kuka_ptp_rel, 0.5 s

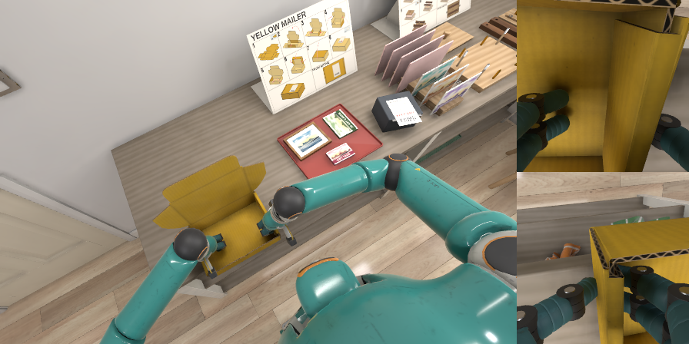R joints 59 30 -57 115 51 -96 -5, 370 -5 836, 15 15 -98, 2 99 16, 4, tips 0 -11 143, 12 10 144, -12 10 145. L joints 47 52 -46 120 52 -98 -27, 408 209 825, 18 7 -98, 0 100 7, 56, tips 0 37 145, 12 -36 147, -12 -36 146. Torso joints 476. Base. Camera 158 70 1609, 45 -15 -88, -48 -87 -11

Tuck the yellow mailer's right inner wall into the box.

R: PTP_REL {A1 -0.21, A2 0.99, A3 0.51, A4 -1.05, A5 0.62, A6 1.02, A7 -1.66}
R: GRIP(0.5)
L: PTP_REL {A1 10.40, A2 6.11, A3 0.29, A4 5.38, A5 13.32, A6 -3.86, A7 5.43}
L: GRIP(38.1)
L: SET_thumb({thumb_x 0.0, thumb_y -9.4, thumb_z -1.0})
L: SET_index({index_x 0.0, index_y 19.7, index_z -1.7})
L: SET_middle({middle_x 0.0, middle_y 6.9, middle_z -0.5})
SET_torso({t1 1.1})
